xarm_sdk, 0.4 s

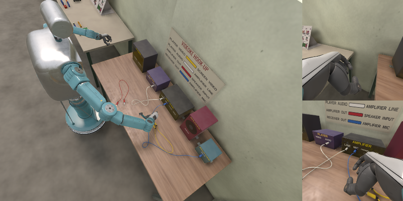R 461 -574 77, 1 53 -85, 100 -2 0, 15, tips 17 26 107, 17 68 108, 7 44 74. L 501 275 115, 45 -45 -77, -71 -71 0, 15, tips 17 -26 107, 17 -68 108, 6 -43 74. Base. Camera 81 -940 1196, 35 37 -86, 85 -51 13
right.set_servo_cartesian([460.5, -574.3, 77.1, -179.9, -31.8, 89.0])
right.set_gripper_position(136)
right.move_thumb(17.2, 25.7, 106.5)
right.move_index(17.4, 68.1, 107.7)
right.move_middle(6.5, 43.9, 74.0)
left.set_servo_cartesian([501.1, 275.1, 115.3, -179.9, -39.8, -45.2])
left.set_gripper_position(129)
left.move_thumb(17.3, -26.0, 106.6)
left.move_index(17.2, -67.6, 108.1)
left.move_middle(6.3, -43.5, 74.1)
base.move(0.0, 0.0, 0.0)

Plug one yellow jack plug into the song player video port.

right.set_servo_cartesian([460.5, -574.9, 76.7, -179.9, -31.9, 89.0])
right.set_gripper_position(132)
right.move_thumb(17.4, 26.1, 106.6)
right.move_index(17.5, 68.4, 108.0)
right.move_middle(6.5, 43.9, 74.1)
left.set_servo_cartesian([501.1, 274.5, 115.4, -179.8, -39.8, -45.2])
left.move_thumb(17.2, -25.8, 106.6)
left.move_middle(6.7, -43.7, 73.8)
base.move(2.9, -64.4, 0.0)
